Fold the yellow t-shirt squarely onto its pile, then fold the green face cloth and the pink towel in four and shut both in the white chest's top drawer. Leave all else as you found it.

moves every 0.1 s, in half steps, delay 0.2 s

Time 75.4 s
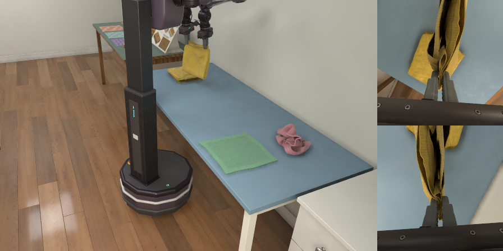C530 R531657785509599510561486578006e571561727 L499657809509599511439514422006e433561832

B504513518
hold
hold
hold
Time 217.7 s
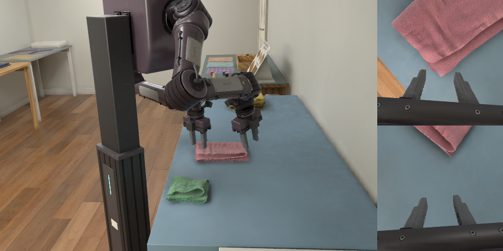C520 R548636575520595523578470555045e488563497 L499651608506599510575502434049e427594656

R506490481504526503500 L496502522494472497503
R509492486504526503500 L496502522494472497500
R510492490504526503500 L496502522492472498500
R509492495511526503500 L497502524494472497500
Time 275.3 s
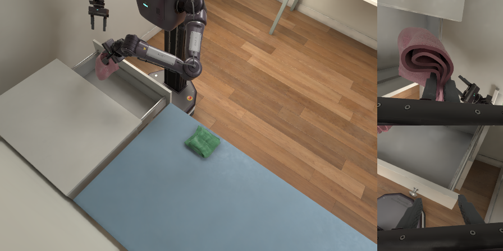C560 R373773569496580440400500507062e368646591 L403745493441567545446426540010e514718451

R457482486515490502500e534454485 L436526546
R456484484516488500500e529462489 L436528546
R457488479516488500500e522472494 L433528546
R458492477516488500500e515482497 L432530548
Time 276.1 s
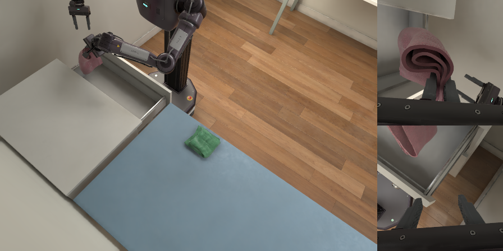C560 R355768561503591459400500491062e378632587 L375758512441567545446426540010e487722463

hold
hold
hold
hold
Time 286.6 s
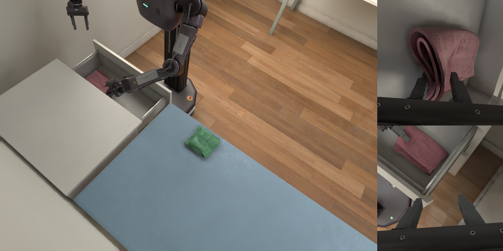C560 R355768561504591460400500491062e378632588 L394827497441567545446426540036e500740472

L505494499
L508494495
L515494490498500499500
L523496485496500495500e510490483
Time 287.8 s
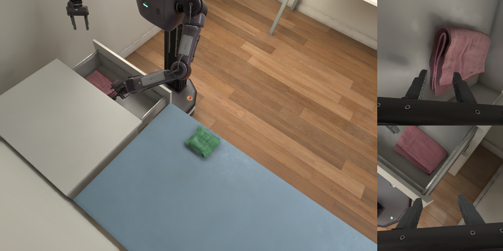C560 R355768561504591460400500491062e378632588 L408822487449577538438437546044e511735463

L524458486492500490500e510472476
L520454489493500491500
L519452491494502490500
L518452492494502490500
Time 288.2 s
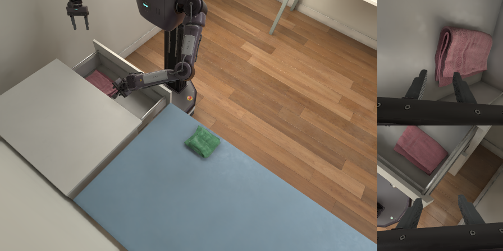C560 R355768561504591460400500491062e378632588 L413815484454582534434443549044e515729458

L516452493495500492503
L515452495495500492500
L515450495493500491505
L516448496495500492500
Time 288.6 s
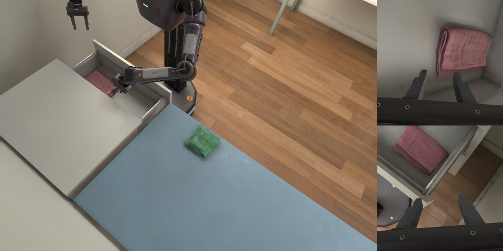C560 R355768561504591460400500491062e378632588 L416804482460587530431450552044e516724454

L515444495495500492506
L515442495493500491500
L514440496493500491500e489468484
L513440498495500492500e486466485
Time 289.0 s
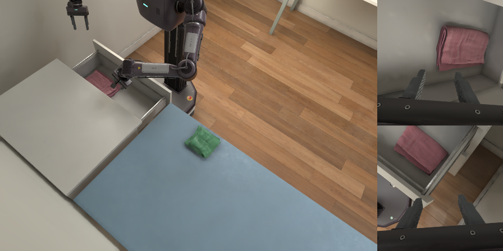C560 R355768561504591460400500491062e378632588 L419792481465590526428457554050e516719451

L512438500495502492504
L512436500495502492500
L511434502495500492500e478446482
L508430502495500492500e473424479
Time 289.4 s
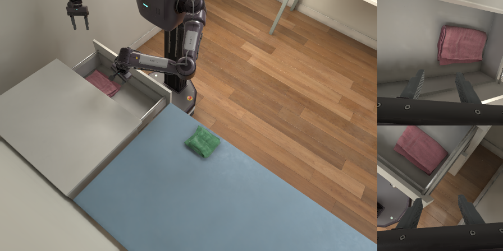C560 R355768561504591460400500491062e378632588 L422777480472593522426464556054e513712448

L508446502494500494500e478440487
L506476501e489474496
L504494500
L503498499
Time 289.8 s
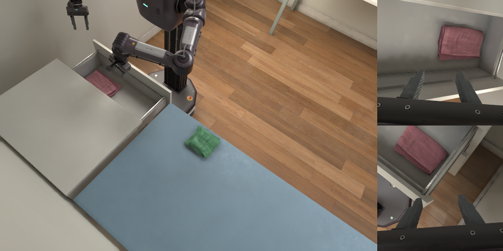C560 R355768561504591459400500491062e378632588 L423767481475595518424469557054e509701445

hold
R502498501 B501503503
B503512511
B505525522
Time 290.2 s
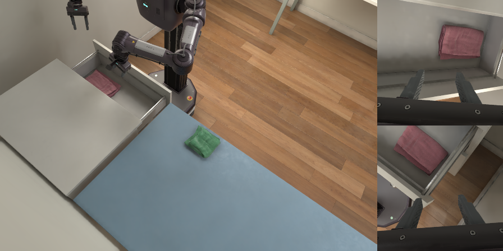C560 R355768561504591460400500491062e378632587 L423766481475595518424469557054e510700445

B508537534
L511500493502500501500 B510547543
B511554550
B512559554
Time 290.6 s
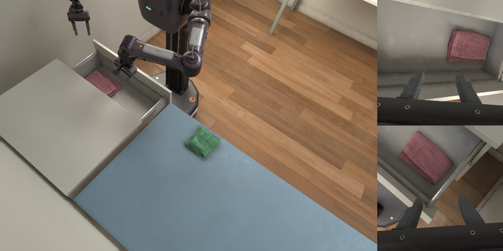C560 R364768541507591460401500483062e387632565 L438766467474595516420469551054e533701436

B512560555
B511558553
B510553550
B509546544
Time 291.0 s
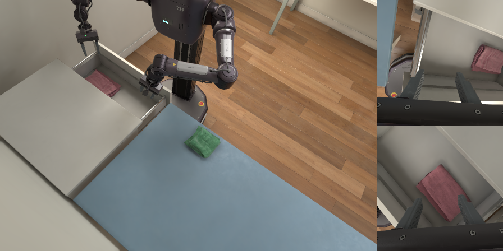C560 R388768501514591462406500467062e407632529 L474767440472595512412469537054e571701426

L498498503 B508537535
B506526525
B503514513
hold
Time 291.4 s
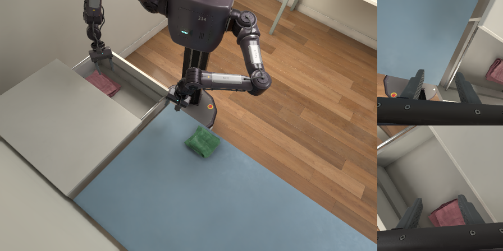C560 R412768473518592464411500455062e423632507 L506766424470595508408469525054e598700423

hold
hold
hold
hold
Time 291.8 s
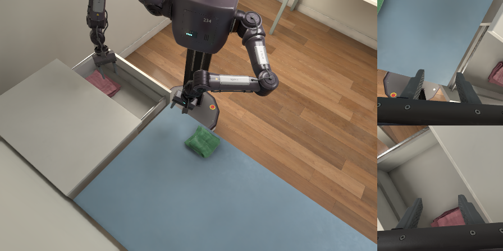C560 R412768473519591464411500454062e424632506 L505766424470595508408469525054e599700423

hold
hold
hold
hold
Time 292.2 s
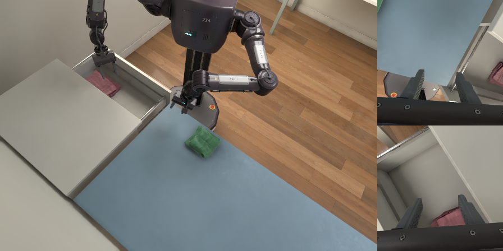C560 R413768473519591464411500454062e424632506 L506767424470595508408469524054e600701423

hold
R511490477498502499497e495498520 L517498487500490504503
R521482449496506500495e492496542 L530496473500480512500
R527480442494506499500e488502548 L533496471499476513500
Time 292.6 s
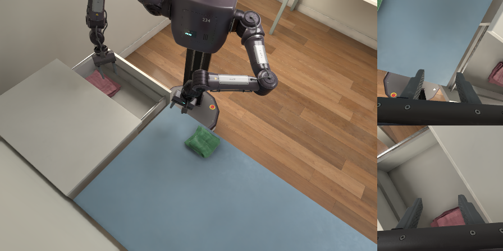C560 R413768472519591464411500455062e424632508 L506766424470595508408469524054e602701424

R528482445494506499500e483510545 L532498473499476513500
R527484446497506498500e479516543 L530498473500476512500
R529484447497506498495e476522541 L530498473500478512500
R532484449494506499500e471530537 L531496474499478513500
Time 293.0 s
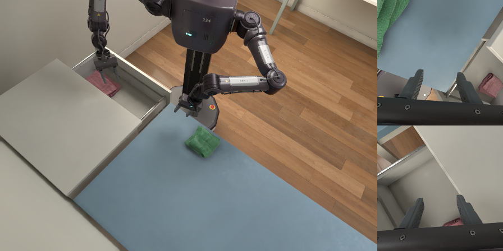C560 R419764458518589459409500459057e420633518 L514766416459591500409459505057e614703429

R537484450494506499500e475528518 L532498477499476513500
R537486450496506500500 L531498479499476513503
R538490451497506498495 L531500479500476512500
R541492450495506497500 L531500479500476512500
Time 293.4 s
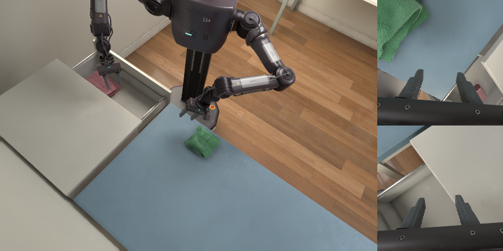C560 R425761448517588455407500463052e416638523 L519766411452587493413452491057e626703435

R538494455494506499500 L527498481500478512500
R522494474e482528499 L518498490
R509496493498502499500e472542528 L507500500499496502500
Re469554540
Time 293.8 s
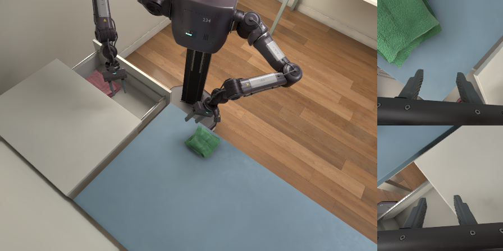C560 R433760437516586452406499467047e413643521 L526766406447583485420445476057e633703441

R498500503500500500500e470558538 L498498503
Re473560538
Re477562535
Re480566530
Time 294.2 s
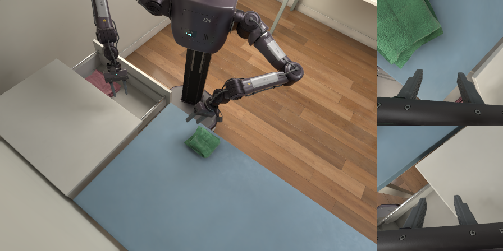C560 R433760437517586451405500468047e406655530 L526766406447583484420444476060e633703441

Re484566528
Re488564525
Re492558518
Re495552513
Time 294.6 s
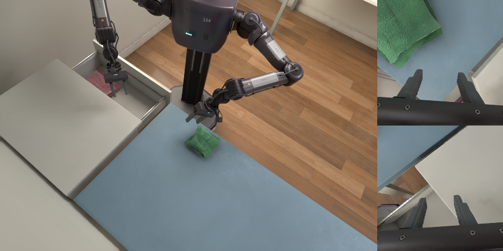C560 R433760436517586451405500468047e403669536 L526766406447583484420444476060e633703441

Re496544511
Re497534510
Re499530502
hold
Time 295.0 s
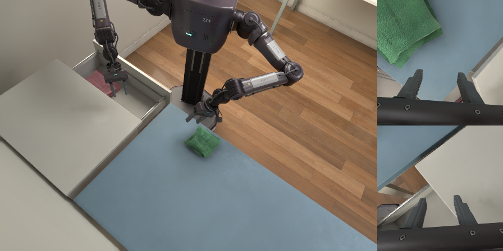C560 R433760436517586451405500468047e402677539 L526766406447583484420444476060e633703441

Re498522499
hold
Re497518501
hold
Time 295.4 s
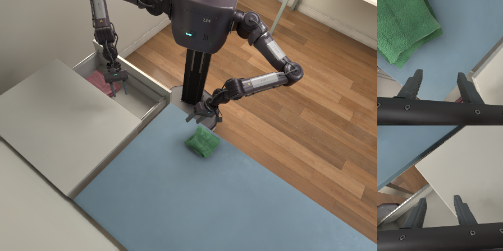C560 R433760436517586451405500468047e402680540 L526766406447583484420444476060e633703441

hold
hold
Re498516499 Le497500501
hold
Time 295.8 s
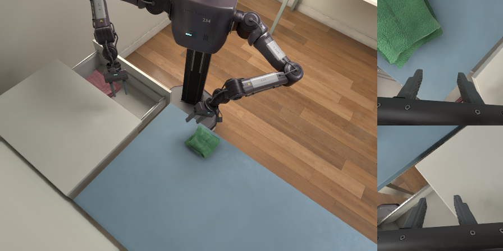C560 R433760437517586451405500468047e402681540 L526766406447583484420444476060e633704441

hold
R504500500500500500497 L502500501499500502500
R516498484498502499500 L512500495496494507500
R533496464497504498500 L526500487491486516500
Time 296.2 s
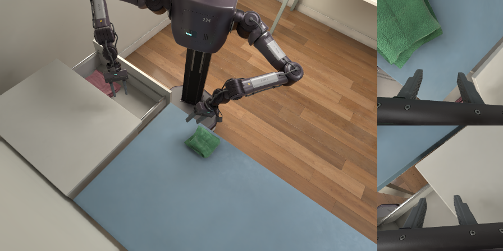C560 R433760437517586451405500468047e402683540 L526766406447583484420444476060e633704442

R546496453497506501500 L534500481491482520500
R551498453499506502500e492534430 L537500480490482522500
R552498454e498530429 L537500480488482521500
R559498451500504500500e501532419 L537500485488482521500
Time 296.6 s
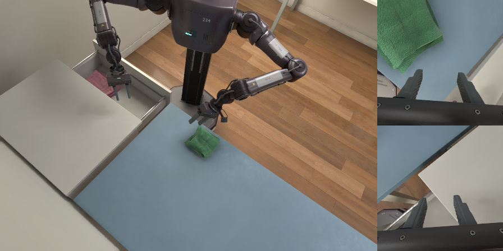C560 R442760428515585450404500471044e401691530 L532766402439574471432432471060e643702452

R565502457500504500500 L538502487488482521500
R564500459499504502500 L537504489488482521500
R566502462500504500500 L535502493488482521500
R570502464500504500500 L532502498489482519500
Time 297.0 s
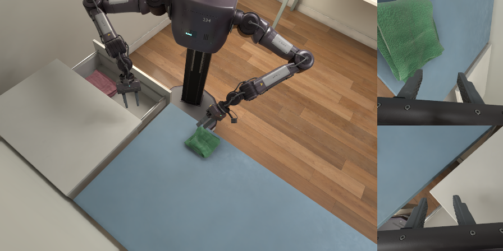C560 R455760417513585449403500474044e402698513 L540767399433561456448420470060e650698462

R570502464500504500500 L527502502491480520500
R571504465498504499500 L522502506488480521500
R570506467498504499500 L522504513487484518500
R572504468500504500500 L523506520486488515500
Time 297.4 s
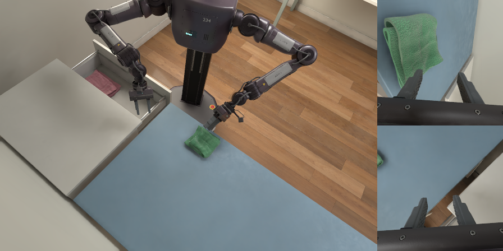C560 R471761408512585449403500477044e409704496 L546768399433546442465411470060e653697467

R571502470500504500500e548512426 L525510524485490514500
R569504469500504500500e550508432 L526512527485490514500
R569506469502502501500e555508435 L528514528485488514500
R572506468e560508438 L529516529486488512500
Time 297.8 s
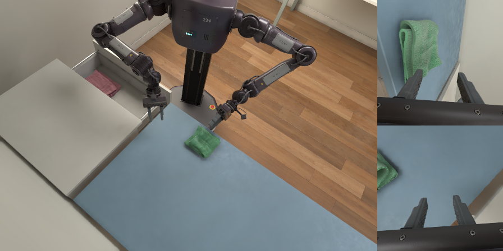C560 R485762402511585448402500480044e419708480 L551770403433534434475406476060e653700469

R579510468504498500500e567506437 L525516529486488512500
R584512468504498500500 L522518525486488512500
R586514469503498502500 L517518519486490512500
R587516470503498502500 L511516513486490512500
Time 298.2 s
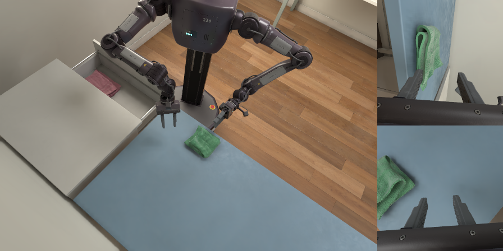C560 R505765393510587451402500479044e434709466 L558774410438518424488402486060e651707470

R585518474504498500500 L505514508487492511500e479546497
R579518477 L498514503491496507500e481534493
R570518479503498499500 L494514499492500505500
R563520484504498500500 L493516496492500505500
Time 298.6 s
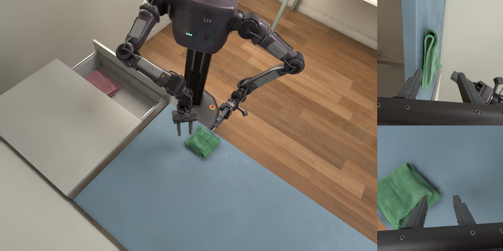C560 R524769386510588454402500478044e452710457 L560778411441507420496400495060e647717470

R550520490 L491516492495500504500
R536518494502500501500 L488514488495500504500
R522520499 L491510492
R514522504
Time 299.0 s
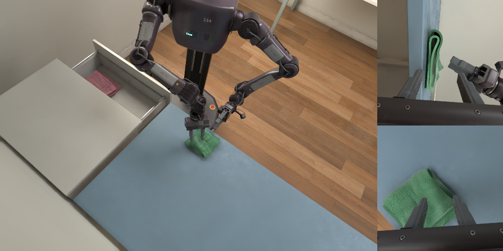C560 R536774383510590457403499477044e465710454 L558782409441501420500400499060e644723470

R509524505501498498500 L497498501
R509524505
R507522504500500500500 L499498502
R505518503
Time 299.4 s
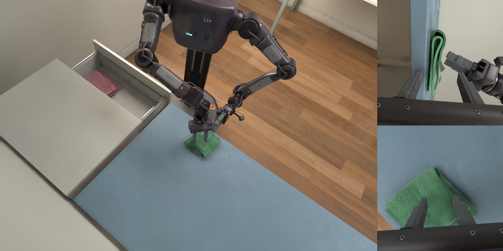C560 R538780383510590458403500476044e468712454 L558782408441500420500400499060e643724470

R501514503
R500512504
R498508503
R498506503
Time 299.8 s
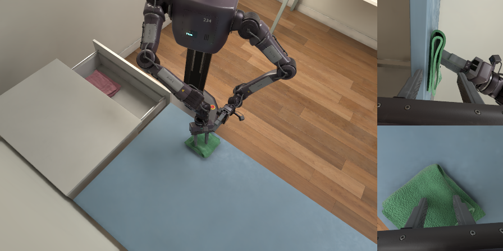C560 R539784384510590458403500477044e469713455 L558782408441500420500400499060e643724470

hold
hold
hold
hold
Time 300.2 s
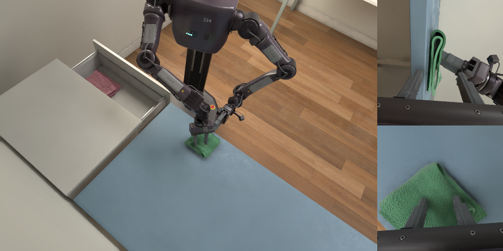C560 R539784384510590457403500477044e469714455 L558783408441500420500400499060e643724470

hold
hold
L496498502
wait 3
R500502507 L499500502498500499493
R504502509 L499500502498500499490
R505502512
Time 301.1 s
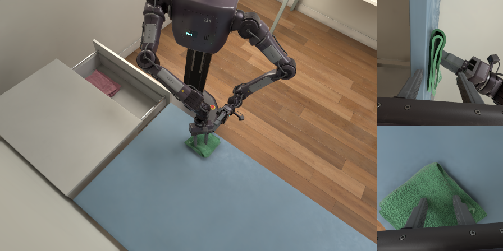C560 R539784384510590457403500477044e469714455 L557783408441500420500400500060e643724470

R508502514 L501500503
R508502514503500499500 L501502503500500500493
R509502517504500500500 L499504502500500500496
R509502517504500500500 L499504502
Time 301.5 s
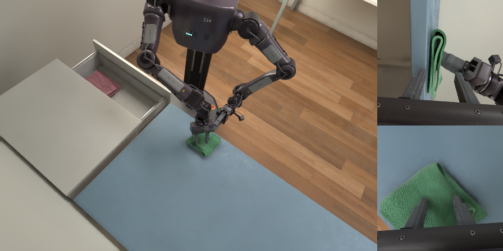C560 R541785386510590458403500477044e470714455 L557783409441500420500400500046e643724470

R510502518504500500500 L499504502
R510502518506500501500 L499504502
R509502519506500501500
R511502520506500501500
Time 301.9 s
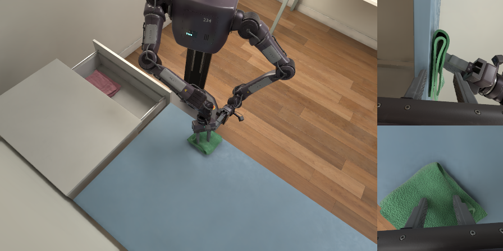C560 R543785389509592461403499477044e472715455 L557784409441500420500400500046e642725470

R513502522
R513502522504498500500
R514502524506498501500
R515502525506500501500
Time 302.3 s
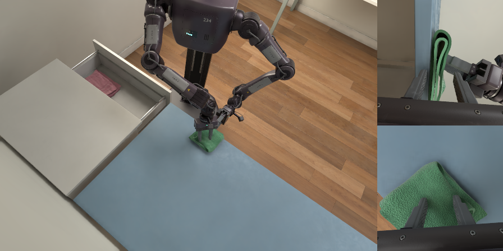C560 R546785392508593464403499476044e475715455 L557784409441500420500400500046e642725470

R515502525505500499500
R515502525505500499500
R515502525504500500500
R510502518
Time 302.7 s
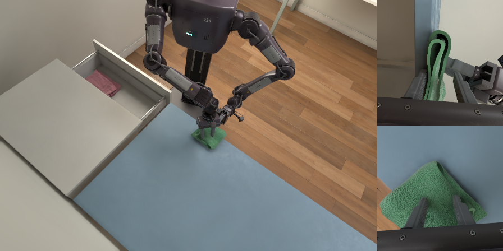C560 R549785397508594467403500477044e477716455 L557784409441500420500400500046e642725470

hold
hold
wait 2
L499498502500500500490
hold
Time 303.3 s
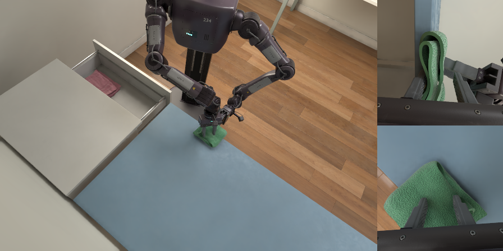C560 R550785398508594468403500476044e479716456 L557784409441500420500400500046e642725470

hold
hold
hold
hold
L499498502500500500489
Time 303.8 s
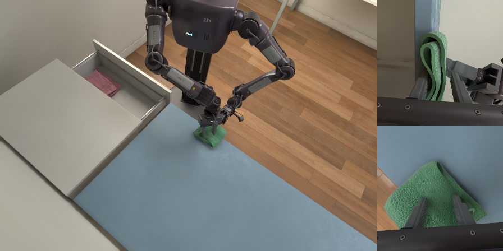C560 R550785398508594468403500476044e479716456 L557784409441500420500400500036e642725470

L499502502
L499504502499500502490
L499506502
L499508502500500500492
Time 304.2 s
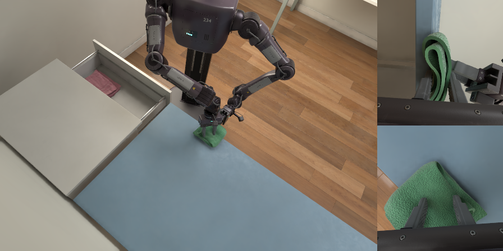C560 R550785398508594468403500476044e479716456 L557785409441500420500400500016e642726470

L499508502
L499506502498500499494
L499504502498500499494
R498500503 L497502501500500500495
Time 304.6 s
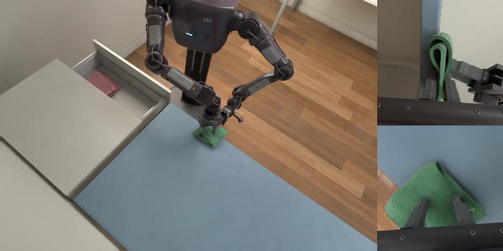C560 R550785398508594468403500476044e479716456 L558787409441500420500400500010e641727470

R496492502 L497502501500500500495
R495484501 L499500502500500500495
R492474498498500499500
R492470498 L499500502
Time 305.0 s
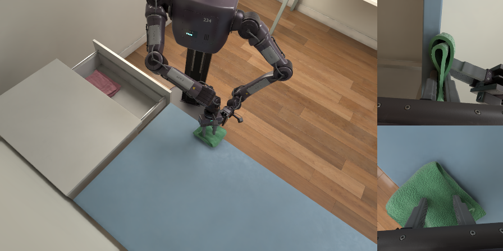C560 R550783398508594468403500476044e478716455 L557788408441499420501400500010e640728470

R496480500
R497492501
hold
hold
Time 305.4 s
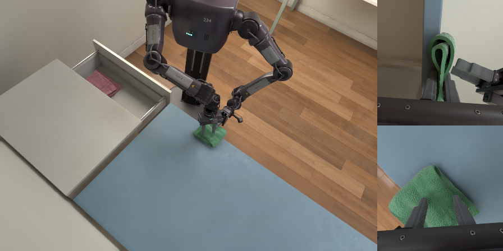C560 R549779398508594467403500476044e477714455 L557788408441499420501400500010e640728471

hold
hold
R498498503
hold
R498498503
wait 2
R468478495494502499503
R438456487489504498500e439488497
R426448484489506498500e427470494
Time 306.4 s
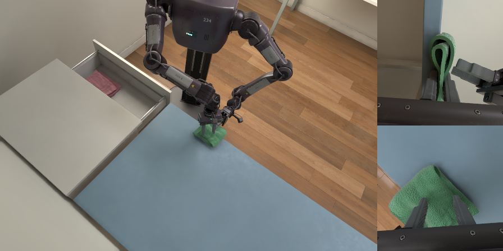C560 R547777397508593465403500477044e474714455 L558788408440499420501400500010e640728470

R427452490489504498500e427458494
R430458493489504498500e424454499
R431464499489506498503e425454505 L499498502501500498500
R434472505489506498500e432472513 L499494502502500497500
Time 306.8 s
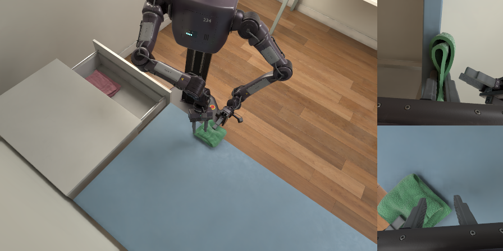C560 R532768394508590458402499480047e457706454 L557788408441499420501400500010e640728470

R438482510489504498500e436492522 L499490502505500496500
R439488517489506498500 L497484501505500496500
R439494524489508498503 L498478499505500496500
R439496529489508498500 L497474498505500496500
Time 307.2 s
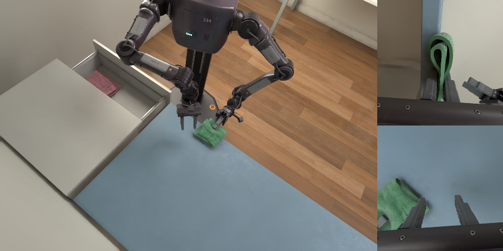C560 R516763396507586449401500485050e442703459 L557786408441503420498400497010e642725470

R436496534489508498500 L497472498505500496500
R432496541491508499500 L495472497510502492500
R432498544490506501500e440494551 L491470495514506488500
R433498546488508500500 L488466493515508486500
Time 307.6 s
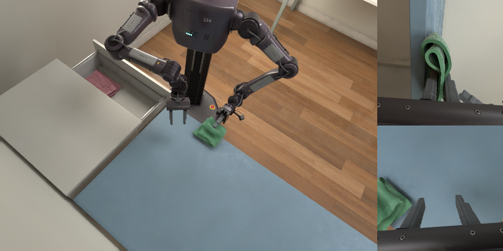C560 R502762403505582442400500491053e428704469 L557780407441510420494400492010e646718469

R432498548489508498504 L487464490515508486500
R431498550491508499500 L486464489517508487500
R434498549490508501505 L483464490517508487500
R437498549488508500500 L482464487515506486500
